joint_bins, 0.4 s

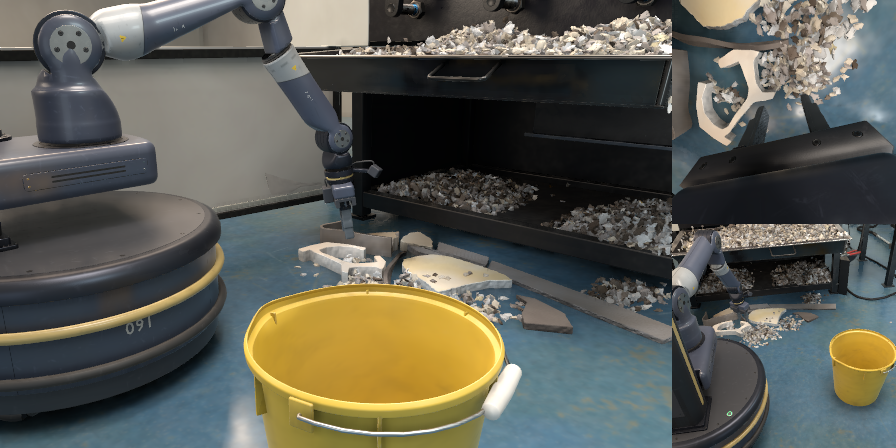R joints 18 80 64 -4 27 24, 585 -182 151, 12 -7 -99, -63 -78 -2, 49. Torso joints 18. Camera -370 -1095 561, 68 68 -29, 70 -71 -1

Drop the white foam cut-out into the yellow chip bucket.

114 164 66 119 150 162 113 128
